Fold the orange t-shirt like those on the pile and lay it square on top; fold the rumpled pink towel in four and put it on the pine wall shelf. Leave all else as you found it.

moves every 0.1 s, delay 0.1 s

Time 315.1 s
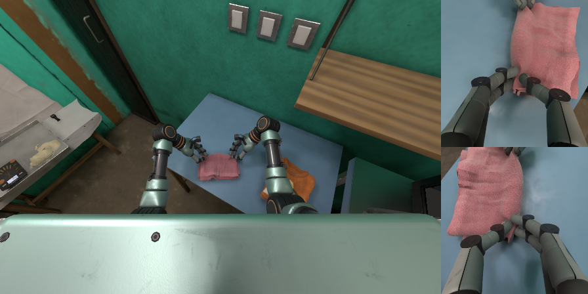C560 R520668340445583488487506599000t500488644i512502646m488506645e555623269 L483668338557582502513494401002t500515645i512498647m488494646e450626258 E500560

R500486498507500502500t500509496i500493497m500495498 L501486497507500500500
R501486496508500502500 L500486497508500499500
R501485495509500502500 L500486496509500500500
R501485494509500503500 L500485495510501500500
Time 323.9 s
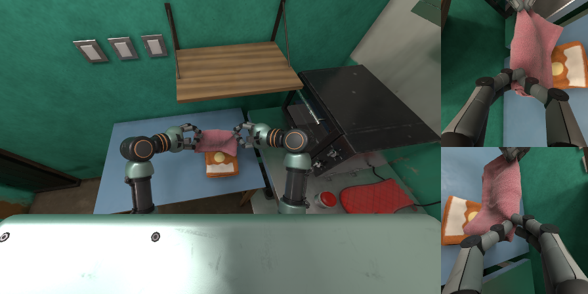C560 R520621340432555549494429571000t500488644i512503646m488507646e556629242 L482621339559554560506571430000t500512644i512508642m488495646e452628234 E500560

R500479499e500480500 L500479499e500480500
R500479499e500480500 L500479499e500480500
R500478499e500479500 L500478498e500479500
R500479498e501479500 L500479498e500479500
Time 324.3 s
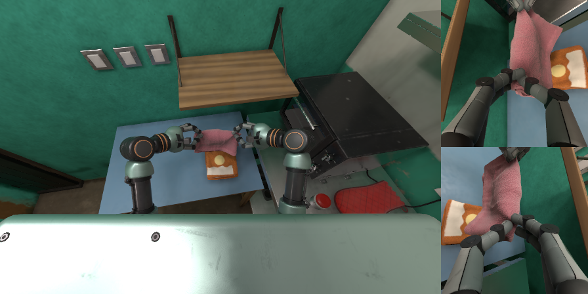C560 R520621340432555549494429571000t500488644i512503646m488507646e556629242 L482621338559554560506571430000t500512644i512508642m488495646e452629234 E500560

R500479498e501479500 L500479499e500479500
R500479499e500479500 L500479499e500479500
R500481499e501479499 L500481499e499479499
R500485499e501480497 L500486499e499480497
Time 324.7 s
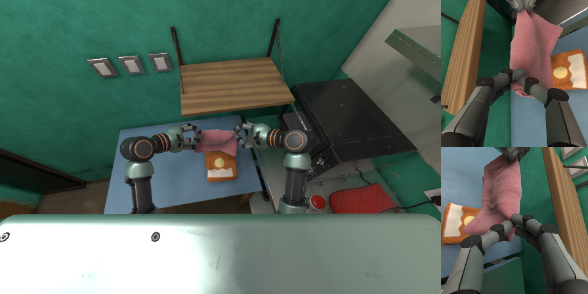C560 R520622340432555549494429571000t500488644i512503646m488507646e556629242 L482621338559554560506571430000t500512644i512508642m488495646e452629234 E500560

R500492499e501488498 L500493499e499488497
hold
hold
hold
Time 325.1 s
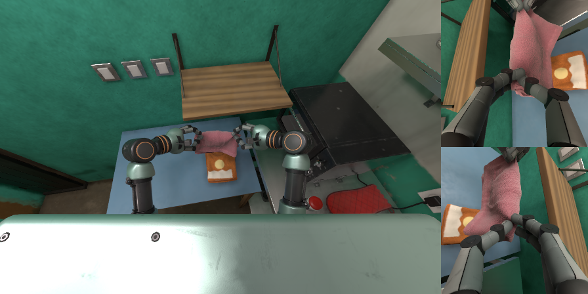C560 R520623340432555549494429571000t500488644i512503646m488507646e557627241 L482623338560554559506571430000t500512644i512508642m488495646e452627233 E500560

hold
hold
L500498498
hold
hold
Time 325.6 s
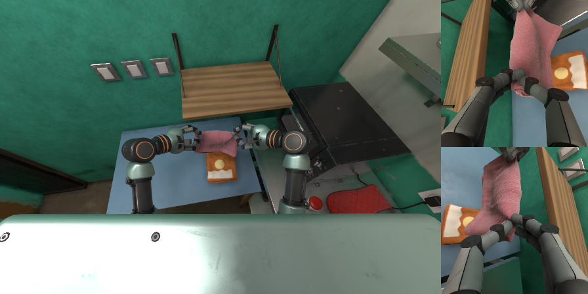C560 R520623340432555549494429571000t500488644i512503646m488507646e557628241 L482623338559554560506571430000t500512644i512508642m488495646e452627233 E500560

hold
hold
hold
hold
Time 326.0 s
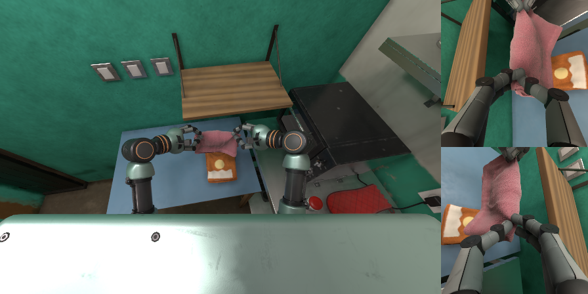C560 R520623340432555549494429571000t500488644i512503646m488507646e556628241 L482623338560554559506571430000t500512644i512508642m488495646e452627233 E500560

R500495498 L500494499
R501490498499500500500 L500490499499501499500
R501486499499501500500 L500487499
R500485500499501500500 L500486499499502499500
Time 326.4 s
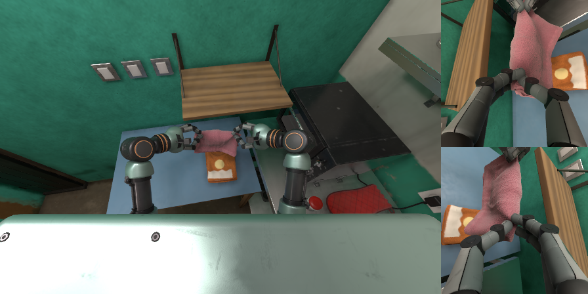C560 R520621340432555548494430571000t500488644i512503646m488507646e556628242 L482621338560554559506570429000t500512644i512508642m488495646e451627235 E500560

R500483500498501500500 L500483499498502499500
R501479501 L500480499498502498500
R501478501498501499500 L501478500498502498500
R501477501498501499500 L501477500498503498500
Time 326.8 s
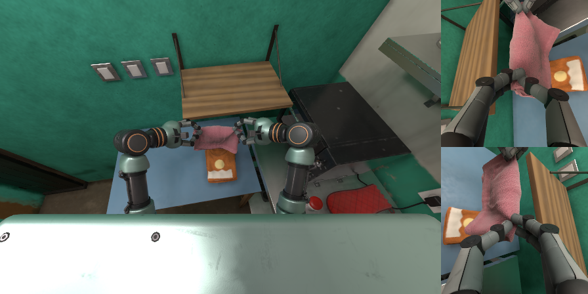C560 R521614340433556548495431573000t500488644i512503646m488507646e555627247 L482614338562554556506569427000t500512644i512508642m488495645e448628240 E500560

R501475502497500499500 L501476500497502498500
R501476504497500499500 L501476501497501498500
R501477505497500500500 L501477501497501499500
R501479505497499500500 L502478501497501499500
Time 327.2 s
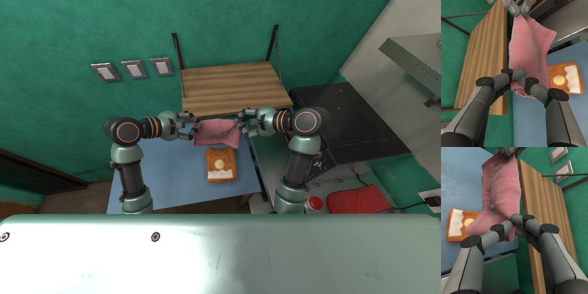C560 R521604342434559547494434575000t500488644i512502646m488507646e554626258 L483604339565555552506565425000t500512644i512508642m488495645e445627251 E500560

R501483504498499499500 L502482501498500499500
R500485504498500499500 L501484501498500499500
R500486503 L501486500
R499489502499500500500 L500490500499500499500
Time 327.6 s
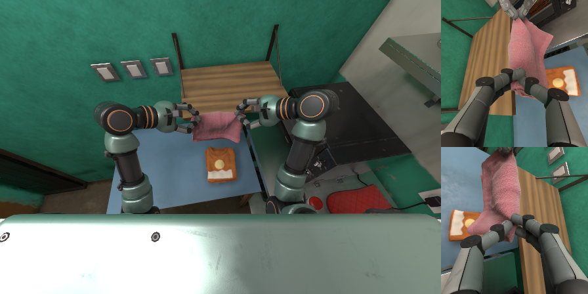C560 R521597344434562544493438578000t500488644i512502646m488507646e554623269 L483597340566556550506562422000t500512644i512508642m488495645e444625260 E500560

R500493501 L500494499
L500497499
hold
hold
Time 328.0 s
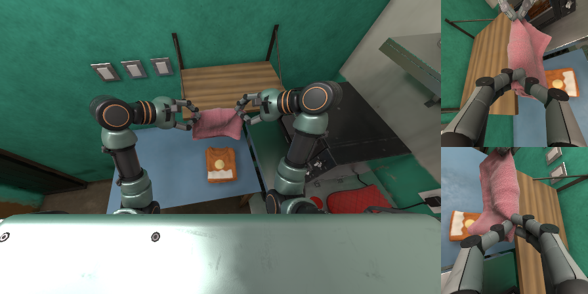C560 R521594345434562543493438579000t500488644i512502646m488507646e555621272 L483594340567556550507562422000t500512644i512508642m488495645e444625263 E500560

hold
hold
L501500499
R501500499
L501499498
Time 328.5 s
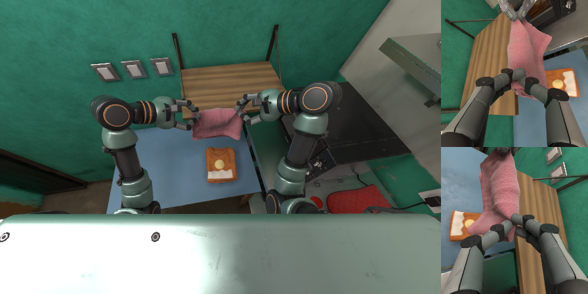C560 R521594345434562543493438578000t500488644i512502646m488507646e555621272 L483594340567556550507562422000t500512644i512508642m488495645e444625263 E500560

hold
hold
hold
hold
hold
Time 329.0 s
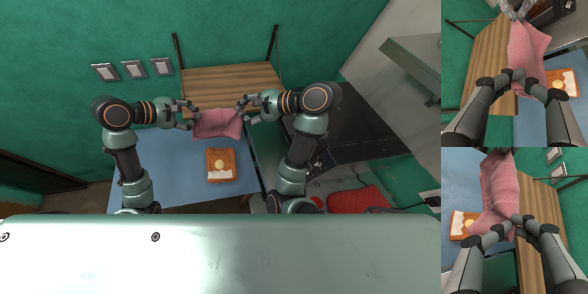C560 R521594345434562543493438578000t500488644i512502646m488507646e555621272 L483594340567556550507562422000t500512644i512508642m488495645e445625263 E500560

hold
hold
B502500497
B512500490
R500499499 B525500481
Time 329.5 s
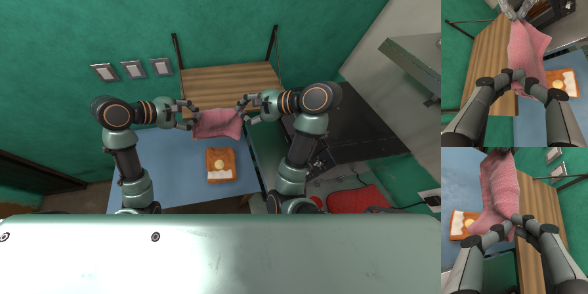C560 R521594345435562543493438578000t500488644i512502646m488507646e555621273 L483594340567555550507562422000t500512644i512508642m488495645e445625263 E500560

B533499477
B530499479
B519500487
hold
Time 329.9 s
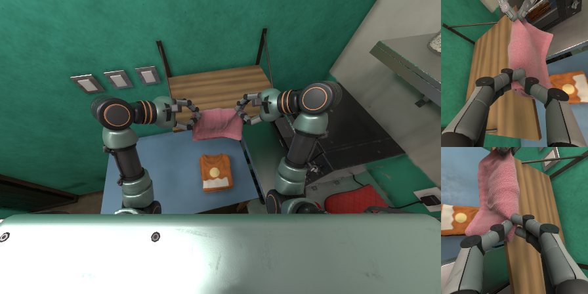C560 R521595345435562543493439579000t500488644i512502646m488507646e555621269 L483595340566556550507561421000t500512644i512508642m488495645e444625259 E500560

hold
hold
hold
hold
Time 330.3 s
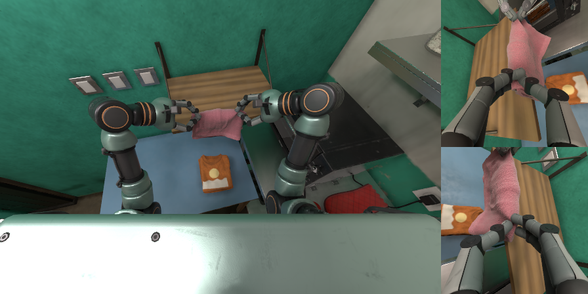C559 R521593344434562544493438578000t500488644i512502646m488507646e555622274 L483593339567555550507562422000t500512644i512508642m488495645e445625265 E500560

hold
hold
hold
hold
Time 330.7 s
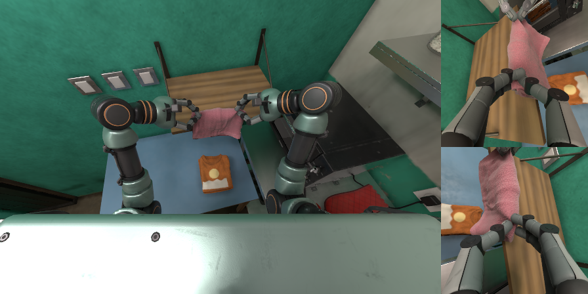C560 R521595345434562543493439579000t500488644i512502646m488507646e555621271 L483594340567556550507561421000t500512644i512508642m488495645e444625262 E500560

R500497494 L500497494
hold
R500500501 L500500501
hold
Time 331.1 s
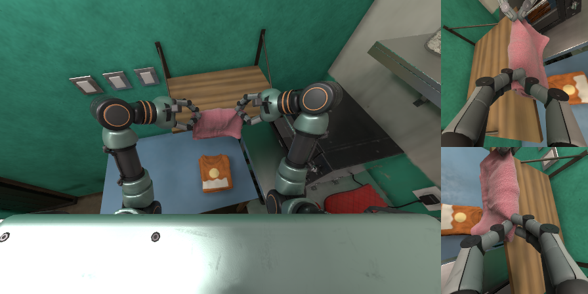C560 R521594345434562543493438578000t500488644i512502646m488507646e555621273 L483594340567556550507562422000t500512644i512508642m488495645e445625264 E500560

hold
hold
hold
hold
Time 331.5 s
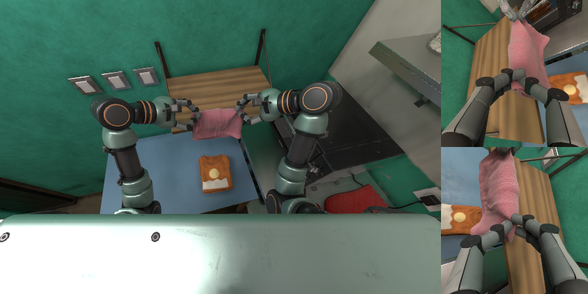C560 R521594345434562543493438578000t500488644i512502646m488507646e555621272 L483594340567556550507562422000t500512644i512508642m488495645e444625263 E500560

hold
hold
hold
hold
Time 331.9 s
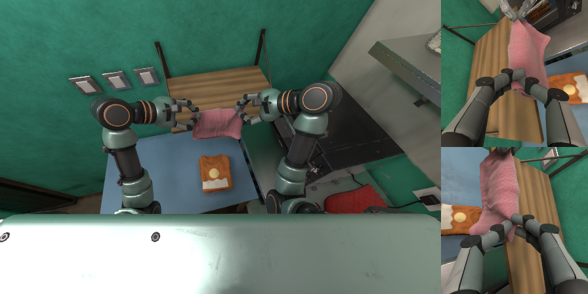C560 R521594345434562543493438578000t500488644i512502646m488507646e555621272 L483594340567556550507562422000t500512644i512508642m488495645e444625263 E500560

hold
hold
hold
hold
hold
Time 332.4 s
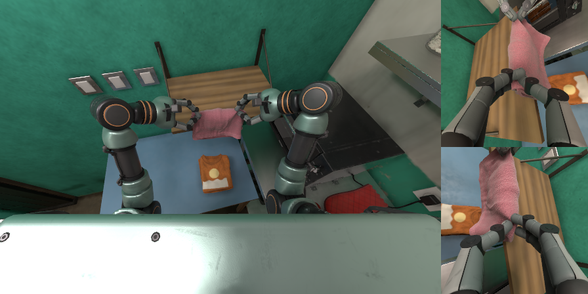C560 R521594345434562543493438578000t500488644i512502646m488507646e555621272 L483594340567556550507562422000t500512644i512508642m488495645e444625263 E500560

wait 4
R500499502 L500499503499500500500
R499499507499500499500 L500499507
R499499510498500499500 L499499510498499500500
R499499510498500499500 L499499511498499500500
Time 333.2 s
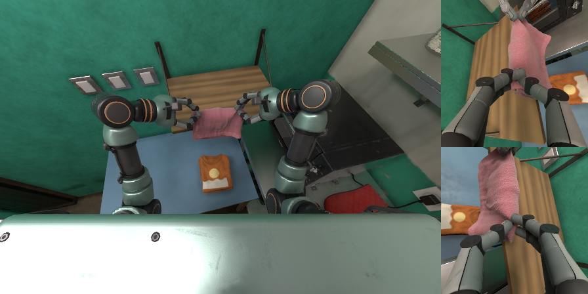C560 R521594347435563543493439579000t500488644i512502646m488507646e554621274 L483594342566556549507561421000t500512644i512508642m488495645e444624265 E500560

R499499510498500499500 L499499511498499500500
R499499511498500499500 L499499511498499500500
R499499513498500499500 L499500512497499500500
R498499514498500499500 L499500513497499500500
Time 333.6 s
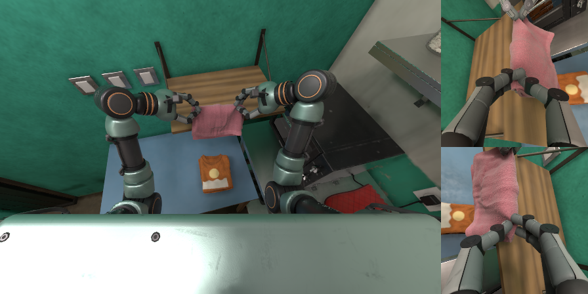C560 R521594352436565540492442581000t500488644i512502646m488507646e554618279 L483594347566558548508558419000t500512644i512508642m488495645e444622269 E500560

R498499516498500499500 L499500515497499500500
R498500518497500498500 L498501517496498500500
R498501519497500498500 L498502518495497501500
R497500520496500498500 L498502519494497502500
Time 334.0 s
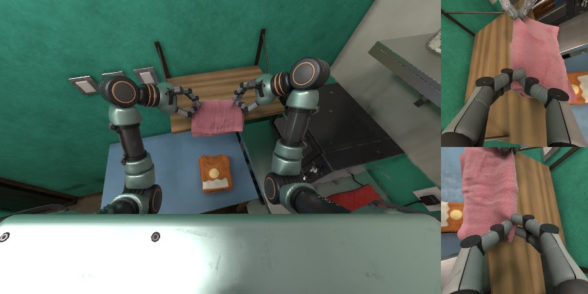C560 R520595359437568537490445583000t500488644i512502646m488507645e553614285 L482595354565560547510554416000t500512644i512508642m488495645e444620275 E500560

R498501520495499498500 L499503520494496503500
R498503521494499498500 L499504520493496503500
R498505522494499498500 L498505520493496503500
R498505522494499498500 L498505519493496503500
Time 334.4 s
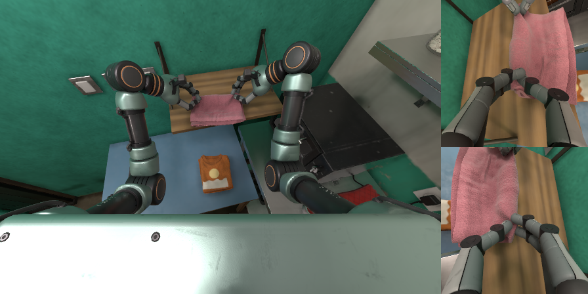C560 R518596369439573531487452587000t500488644i512502646m488507645e553608293 L481597363560567544513546412000t500512644i512508642m488494646e447615283 E500560

R497506521494499498500 L498506518493496502500
R497506520494499498500 L497506518493496502500
R496506520494499498500 L497506517493497503500
R496506520493499498500 L497505516493497503500
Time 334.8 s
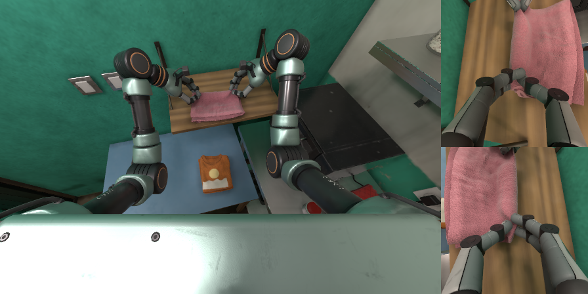C560 R517599378441577522484462591000t500488644i512502646m488506645e554601301 L480600372555574539517536408000t500512644i512508642m488494646e449610290 E500560

R497507519493499498500 L497505514493497502500
R497506517494499498500 L498505513494498502500
R497505514495499498500m500494498 L498504511495498502500
R497504512495499498500 L498504510495498502500
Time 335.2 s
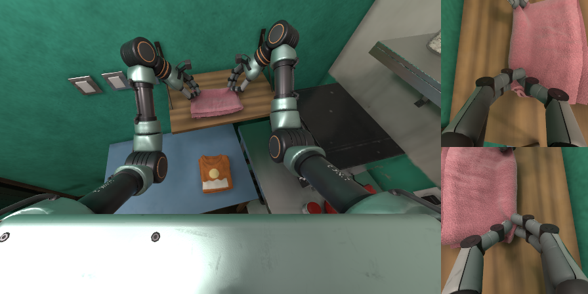C560 R515603387443581513481472594000t500488644i512502646m488506645e554591308 L478603379551579533519527406000t500512644i512508642m488494646e449605296 E500560

R497504510495500499500 L498503508495498501500
R498503508496500499500 L498502507496499501500
R499502507497500499500 L498502506496500501500
R499501506497500499500 L498501505496500501500
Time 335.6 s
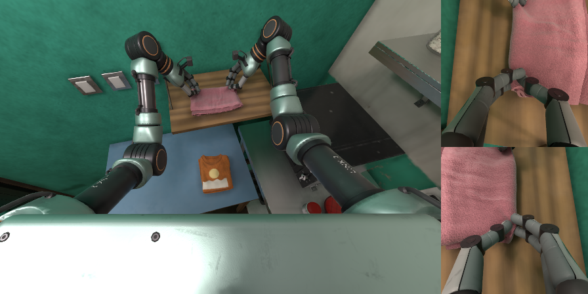C560 R514605392445583505480480596000t500488644i512502646m488506645e554582313 L477605383549583528520520404000t500512644i512508642m488494646e449601300 E500560

R499502505497500499500 L498501504496499500500
R499501504497500499500 L499501504497499500500
hold
R500499498 L500499500
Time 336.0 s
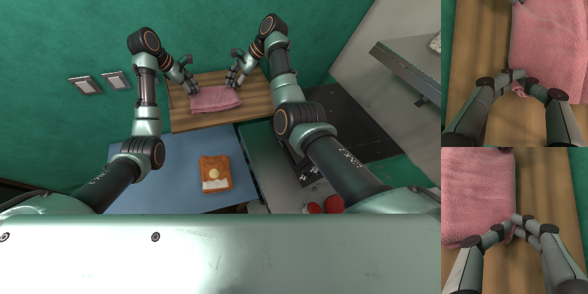C560 R513606395446584501479485597000t500488644i512502646m488506645e554574316 L477606386548585523521515403000t500512644i512508642m488494646e448597303 E500560

hold
hold
hold
hold
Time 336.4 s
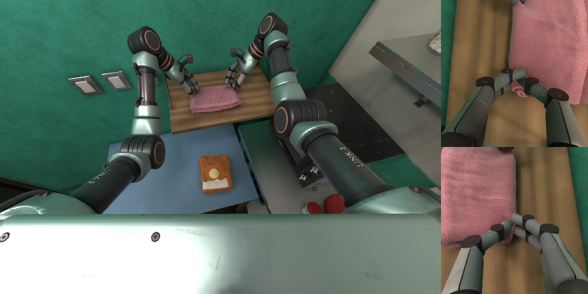C560 R513606395446584501479485597000t500488644i512502646m488506645e554574317 L477606386548585523521515403000t500512644i512508642m488494646e448597303 E500560

hold
hold
R500499498 L500499499
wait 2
R501500498498500500500t500508497i500495497m500496498 L500501499498501500500t500482491i500505497m500515493
R501501498497501500500t500500499i500505499m500504500 L500502499497501500500t500493496i500491501m500503497
R501501499497501500500t500492501i500516501m500513501 L500502499497500500500t500506500i500481503m500489500
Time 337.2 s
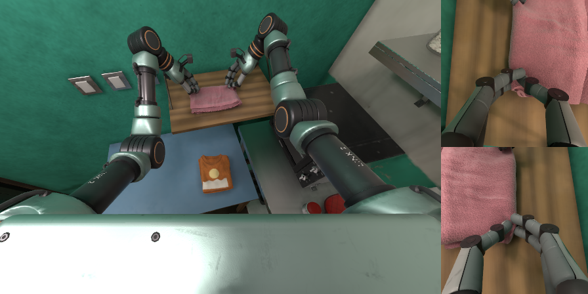C560 R513607395446584500479487597000t500488644i512502646m488506645e554572317 L477607386548585522520514403000t500512644i512508642m488494646e448596304 E500560

R500502498498500500500t500488501i500519501m500516501 L500501499498500499500t500511501i500476504m500484501
R500500498t500487502i500518501m500515501 L500500500t500514502m500484501
R500499498t500489501i500510500m500508500 L500498500t500513502i500483502
R500497498500500501500t500492501i500504500m500503500 L500497499t500509501m500496500
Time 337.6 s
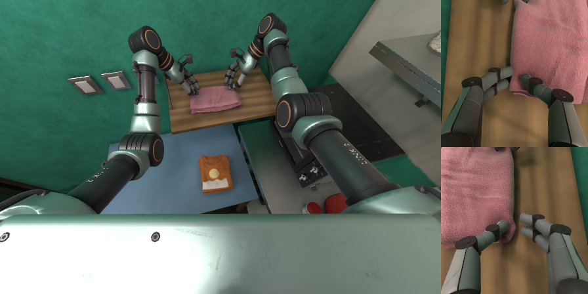C560 R513607396446584498480490597023t500479645i512519647m488520646e554569318 L476608386549585519520510403018t500520645i512487646m488481647e448595304 E500560

R500496498 L500496499500500499500t500507501i500494500
R501494498501500501500 L500494499501500499500t500504501m500501500
R501491497502500501500 L500492498503500500500t500502501m500501500
R501488496503500501500t500499500 L501488497504500500500t500499500m500501500
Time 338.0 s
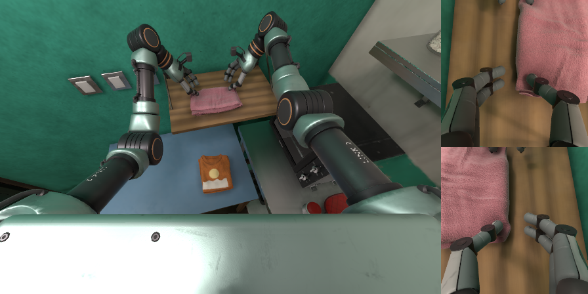C560 R513606396445583498479489597033t500473646i512523646m488523646e555568318 L476606387550584520520511403034t500528646i512478646m488476647e447594305 E500560

R501484495504500501500t500503500 L501484496505500500500t500496499
R501482494506500502500t500504499 L501481495506500500500t500495499
R501479493509500502500 L502480493508500501500
R502479491510500502500 L502479491510500502500
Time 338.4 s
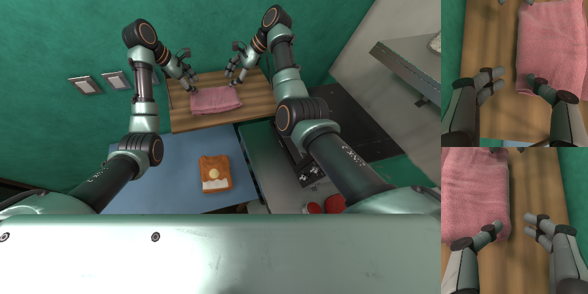C560 R514600395443582503480483596032t500474646i512523646m488523646e555574317 L476600386550583526520518404032t500526645i512478646m488477647e448595304 E500560

R502479488510500503500t500501500 L502479489511500502500
R503481486511500503500 L503480487512501501500t500499500
R503483485511499503500 L504483486511501501500
R503487486509499502500 L504488486509500501500
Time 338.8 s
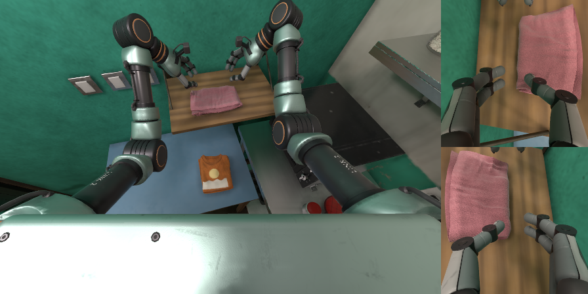C560 R514591392440579516481467592030t500476645i512523646m488523646e555584312 L477591383548579539519534408030t500524645i512478646m488477647e450599301 E500560

R503492487507500502500 L503492487507500501500
R502496492504500501500 L502495492504501501500
hold
L499499500500500500500
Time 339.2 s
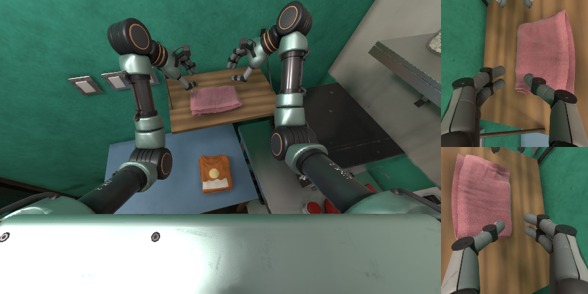C560 R516588388438575524482456588030t500476645i512523646m488523646e555591309 L479588378547575547518544412029t500524645i512478646m488477647e453603298 E500560

hold
hold
hold
R500498497 L501498497
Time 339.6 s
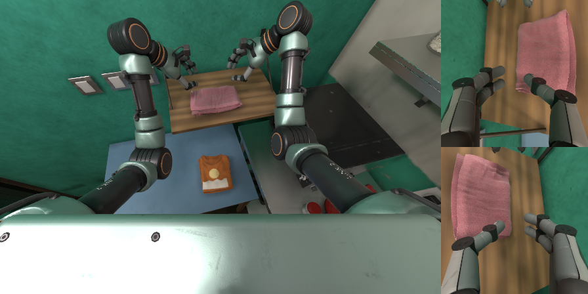C560 R516588388438575524482456588030t500476645i512523646m488523646e555590308 L478588378547575547518544412029t500524645i512478646m488477647e453603298 E500560

R500498497 L501498497
hold
hold
hold
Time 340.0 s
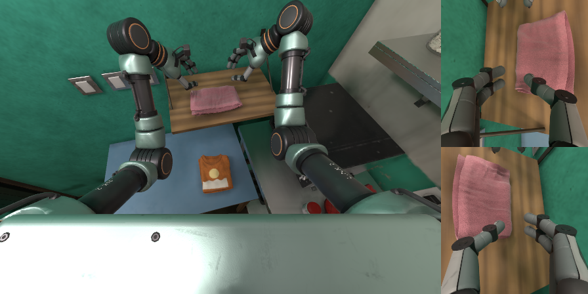C560 R516587387438575524482456588030t500476645i512523646m488523646e555591309 L479587378546575547518544412029t500524645i512478646m488477647e453603298 E500560

R502499494501500501500t500491500i500509500m500509500 L499499494501500500500t500509500i500491500m500491500
R504498489502501501500t500483500i500517500m500517500 L499498489502501499500t500517500i500483500m500483500
R506497485503501501500t500476500i500524500m500524500 L499497486503502499500t500524500i500476500m500476500
R507497483504501501500t500482500 L498497485504502499500
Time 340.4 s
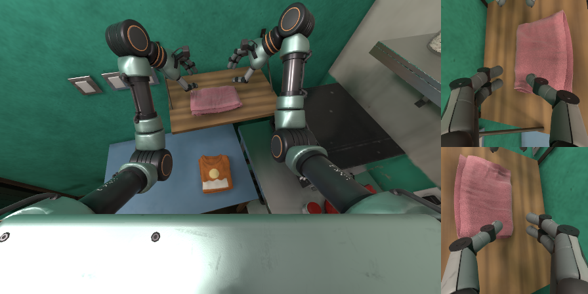C560 R516587385438574525483455588043t500469645i512529647m488529647e555593307 L478587376547574548518545412042t500530645i512471647m488471647e453604296 E500560

R507497482504501501500m500511500 L497498484504502499500
R508498480504501501500 L497498482504502499500
R509498478505501501500 L497498481505503499500
R511498476505501502500 L496498479505503499500
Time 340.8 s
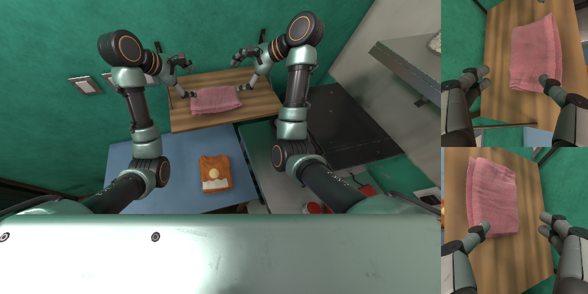C560 R520586378437571531485450585078t500452645i512547647m488547647e557599302 L477586370550571551516550415078t500548645i512453646m488453647e451608292 E500560

R511498474505501502500 L496498476505503499500
R511499472505502501500 L496499475505503499500
R511499471505503501500 L495499475505503500500
R511500472504503501500 L494499475505503500500
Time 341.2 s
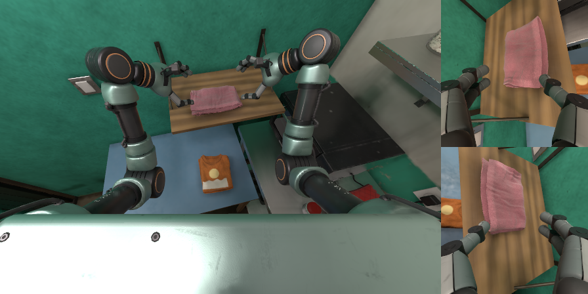C560 R524586368436567538488443581079t500452645i512547647m488547647e562608295 L476586361553566554513556418078t500548645i512453646m488453647e446614285 E500560

R511500474504502500500 L495500477505503500500
R510500475504502500500 L495500479504503500500
R509500477503502500500 L496499480503502500500
R508500479502501500500 L496500482503502500500
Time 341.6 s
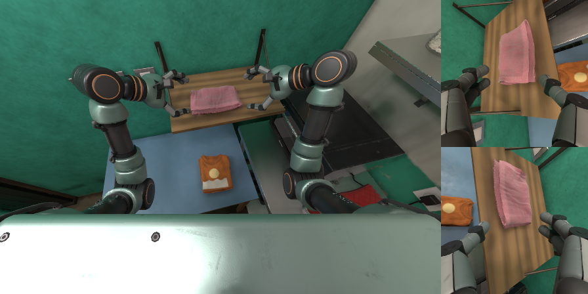C560 R529586357438564545492437577079t500452645i512547647m488547647e569615286 L474586351555562556509562422079t500548645i512453646m488453647e437618278 E500560

R507499482502501500500 L496500484503502500500
R506499484502501501500 L496499486503502500500
R505499486502501501500 L496499488
R504500488502501500500 L497500490502501500500
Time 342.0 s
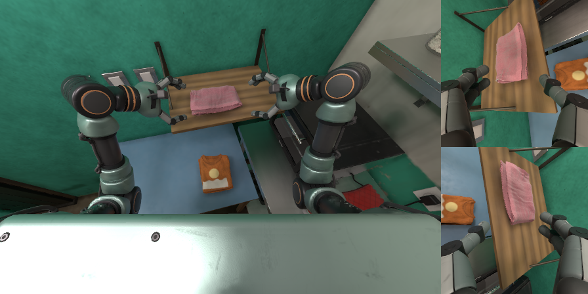C560 R533586350438562549494434575079t500452645i512547647m488547647e577617280 L472586345556559557507566425079t500548645i512453646m488453647e428619272 E500560

R503500493 L499499494
hold
hold
hold
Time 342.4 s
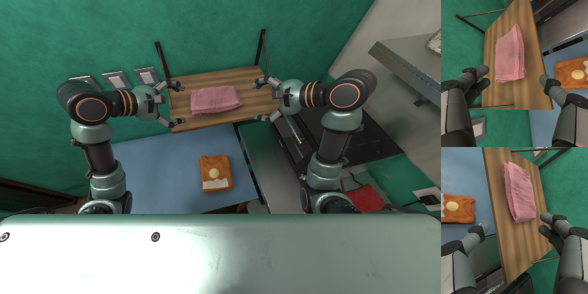C560 R534586347439561551495433574079t500452645i512547647m488547647e581618277 L471586342557558558507567426079t500548645i512453646m488453647e423619269 E500560

hold
hold
L500500498
R500499499
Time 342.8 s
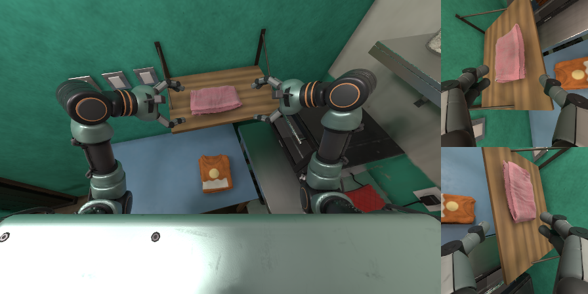C560 R534586347439561550495433574079t500452645i512547647m488547647e581618277 L471586342557558558507567426079t500548645i512453646m488453647e423619269 E500560

hold
hold
hold
hold
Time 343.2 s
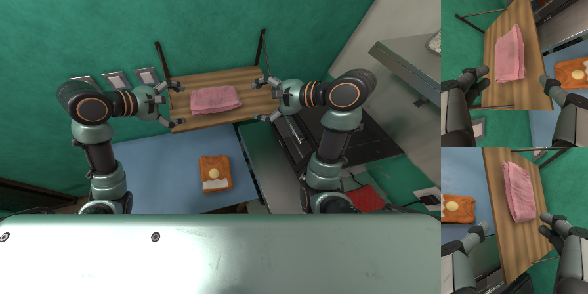C560 R534586347439561550495433574079t500452645i512547647m488547647e581618277 L471586342557558558507567426079t500548645i512453646m488453647e423619269 E500560

hold
hold
hold
hold
